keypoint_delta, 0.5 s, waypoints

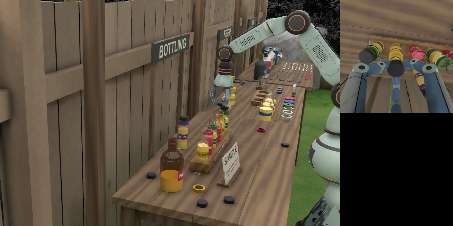R 280 534 1916, 0 100 0, -67 -1 -74, 32, tips 0 -24 144, 20 12 144, -21 12 144. Base. Camera 743, 1 30 96, 100 -4 0

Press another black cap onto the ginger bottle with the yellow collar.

R499515502490501489510501510t500526486i469482478m532482477 B499500500
